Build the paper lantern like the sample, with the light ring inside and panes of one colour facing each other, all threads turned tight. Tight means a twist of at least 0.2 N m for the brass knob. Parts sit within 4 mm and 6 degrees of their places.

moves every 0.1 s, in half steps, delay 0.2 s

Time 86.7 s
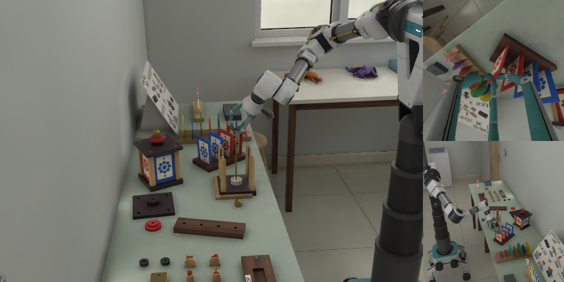C524 R520689705460580546420494440004t500491700i506505700m493504700e610604733

Rt500511496i491494495m511493495
Rt500509497i491494496
Rm508494496
hold
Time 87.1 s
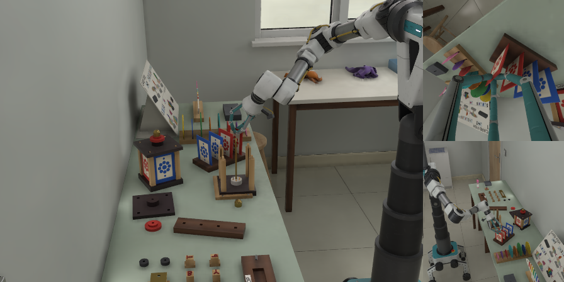C524 R520689705460580546420494440001t500492699i505503699m495504699e610604733

hold
R502482500
R504466499
R504444499
R506430497502498500500
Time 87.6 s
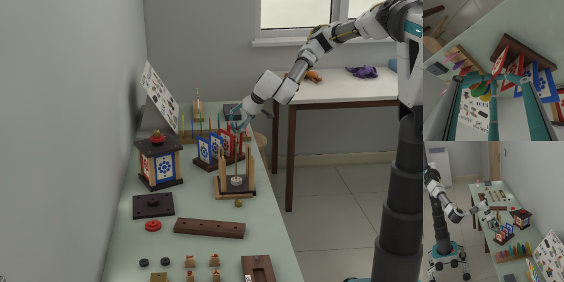C524 R520688705460579546420494440001t500492699i505503699m495503699e611604733

R503404493502494500500
R504382487502490500500
R504366479502484500500i492494496m507493497
R506358466500482500500e508442521
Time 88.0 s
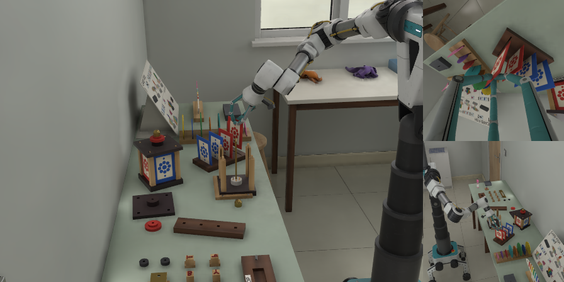C524 R520677704459579545421495439001t500492699i505503699m495503699e611601735

R505360452500478498500e501448514
R506364438502474498500
R505374422502470498500
R506384407502468500500
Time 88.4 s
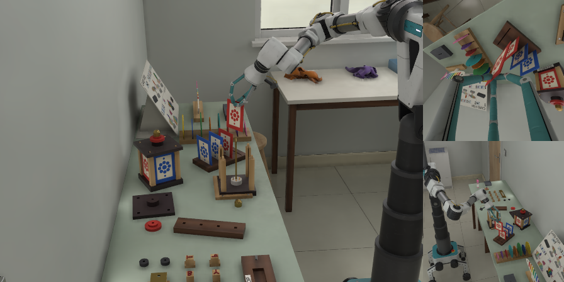C524 R520655699455579541428495431001t500492699i505503699m495503699e612593737

R505396393502466500500
R507412380502464500500
R505428371502462500500i493493497
R504442365502460500500e437500459
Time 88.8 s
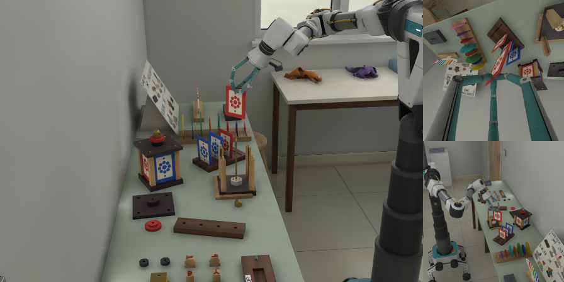C524 R520640687450579535439496421001t500492699i505503699m495503699e608590736

R503456359502460500500e432500452
R504470356504458497500
R504484354502458500500
R502500355502456500500
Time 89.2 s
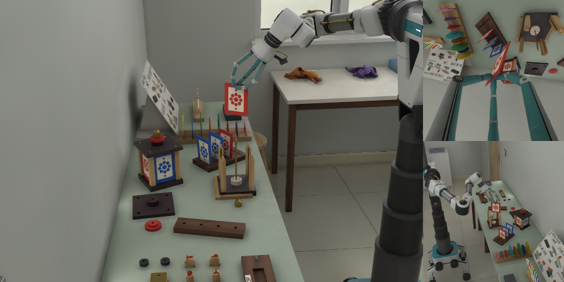C524 R520629663444579523459497409001t500491699i505503699m495503699e597590729

R500520357502456500500m506493497
R500540365502456500500
R500564384502458500500
R502580406500464500500e493538477
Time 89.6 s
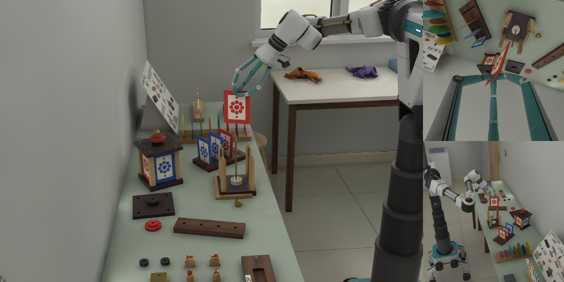C524 R519629643440579512478499402001t500491699i505503699m495503699e586592719

R504586436500470500500
R502580461500478500500
R504564479500484500500
R502544489500490502500
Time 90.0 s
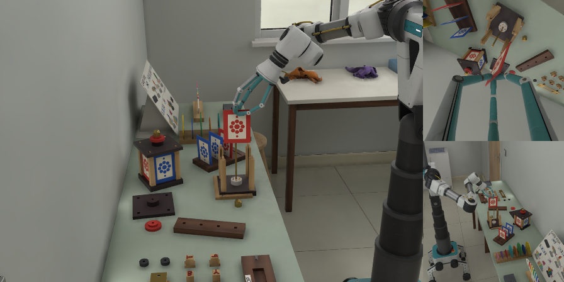C524 R519642625440580500500500400001t500491699i505503699m495503699e582598713

R503526493
hold
hold
hold
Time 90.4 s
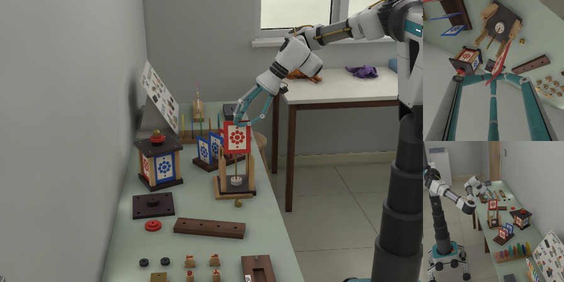C524 R519649623439579497505500400001t500491699i505503699m495503699e584602713

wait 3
R504504497502500500500
R503510495504500501500
R503514495
R503516495t500509497i494494497m505492497
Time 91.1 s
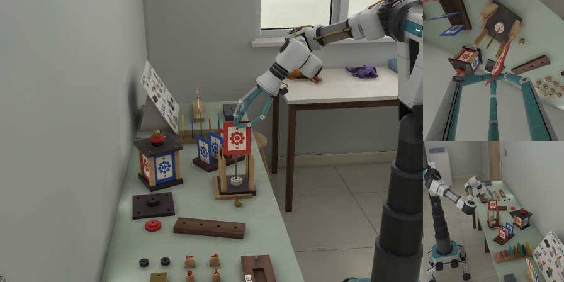C524 R519650623439579497506500400001t500491699i505503699m495503699e584603713

R502514498
R502514500
hold
hold
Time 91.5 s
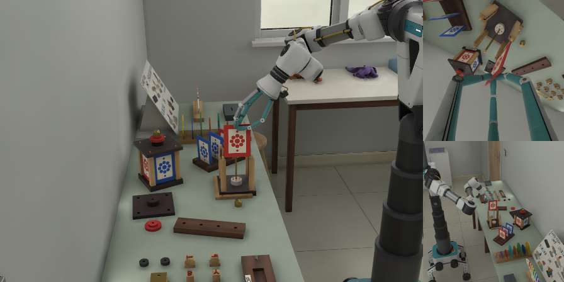C524 R519653623439579498506502400001t500491699i505503699m495502699e584604712

R504500497
hold
hold
hold
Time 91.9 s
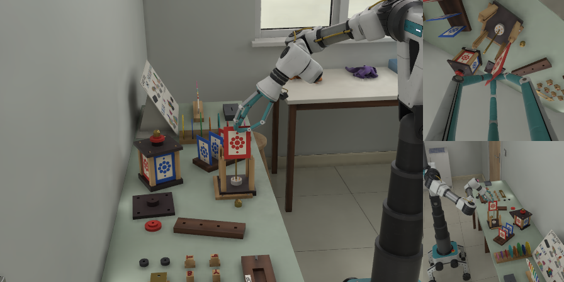C524 R519654623439579498506502400001t500491699i505503699m495502699e585605712

hold
R502498500
R502500500
R502502500
R502504500i495493497m505493498
R504506499
R504508499
hold
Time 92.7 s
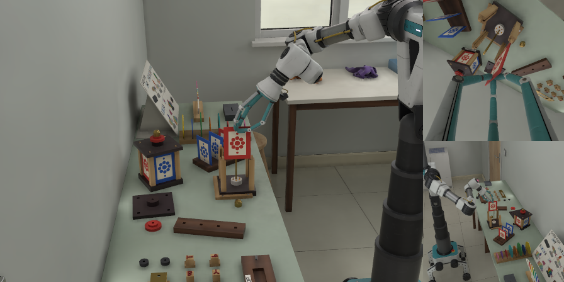C524 R519655623439579498506502400001t500491699i505503699m495503699e585605712

hold
R502500498
hold
hold
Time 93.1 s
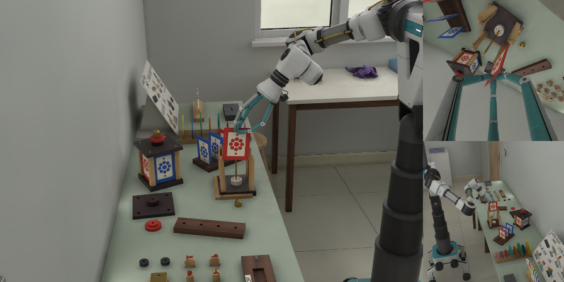C524 R519656624439579498506502400001t500491699i505503699m495502699e585605713

R502484498
R502470498
R499462496501500496500
R499462496500500492500
R499472494500500490500
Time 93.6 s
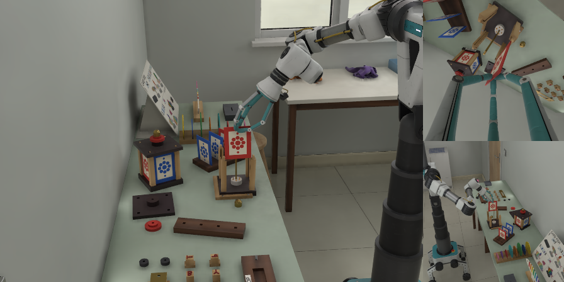C524 R519654624439579498506502400001t500491699i505503699m495503699e585605712

R499484496500500490500
R501492496500500492500
hold
hold
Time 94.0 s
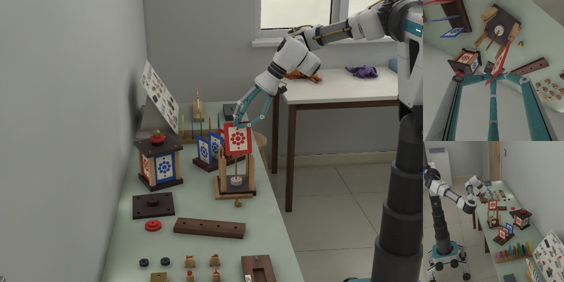C524 R519650623443582498506502400001t500491699i505503699m495503699e583602712

R504498497
hold
hold
hold
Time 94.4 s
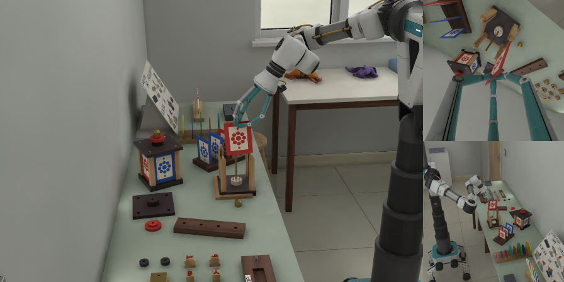C524 R519650623444583498506501400001t500491699i505503699m495503699e582601711

R504500497501500504500
R504504497500500508500
R504508499500500510500
R504510499498500513500
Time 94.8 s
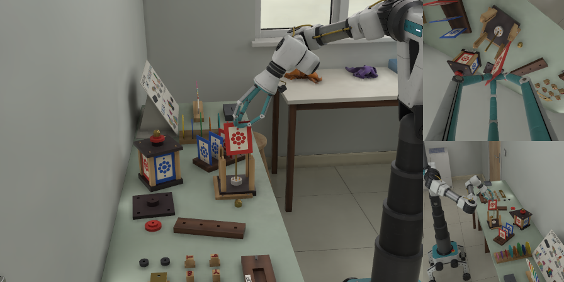C524 R519650623444583498506502400001t500491699i505503699m495503699e582602711

R504512499
R504514499
R504514497
R502514498500500502500
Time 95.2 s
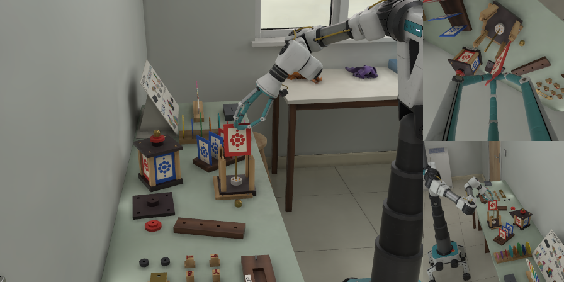C524 R519651623439580498506501400001t500491699i505503699m495503699e584604712

Ri496493497
hold
hold
hold
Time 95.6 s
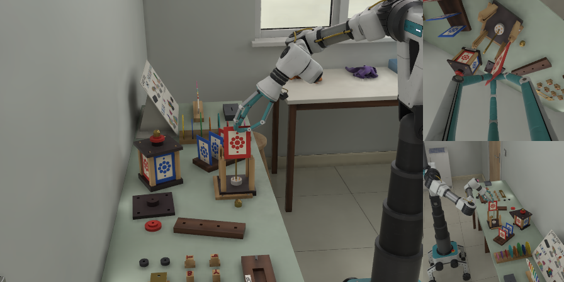C524 R519654623439579497506501400001t500491699i505503699m495502699e585605712

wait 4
R502500498
R501502496
R501506496
R502506498
R502506498
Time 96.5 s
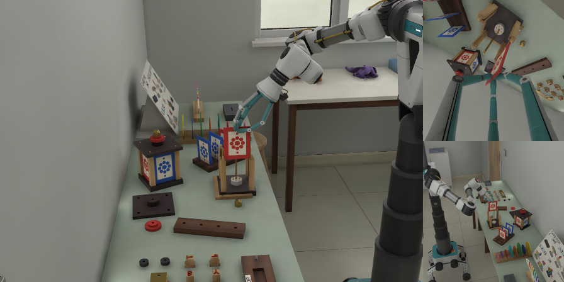C524 R519655623438579497506501400001t500491699i505503699m495502699e585605712

hold
R504502497
hold
hold
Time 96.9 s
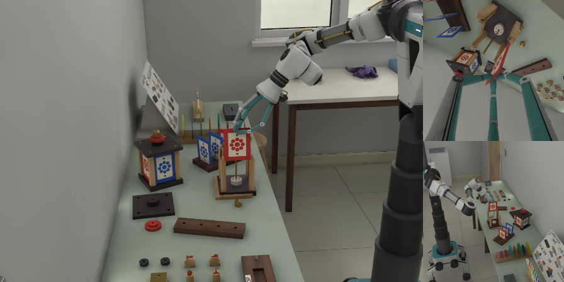C524 R519656623438579498506501400001t500491699i505503699m495502699e585606712

hold
R502516498e505500507
R502534498e510508508
R502558500e513516506
R502572500
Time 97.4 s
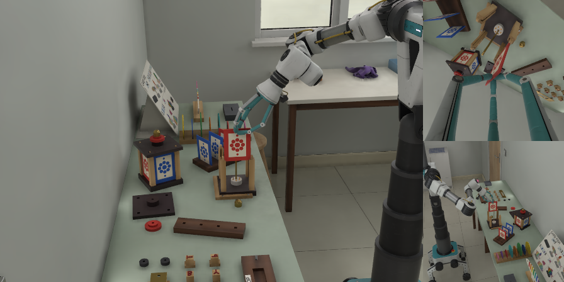C524 R519656623438579497506501400001t500491699i505503699m495502699e585606712

R504584499
R504588497
R504586497
R504580497
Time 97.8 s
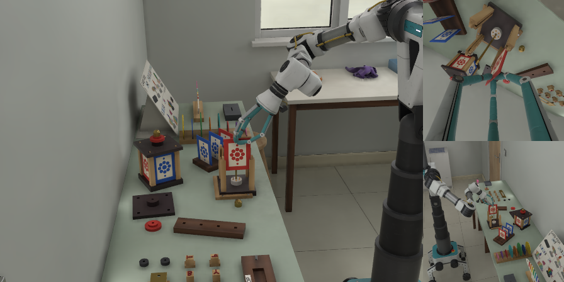C524 R519667623438579498506501400001t500491699i505503699m495502699e587610712

R504566497
R504550497
R502536498
R502526498
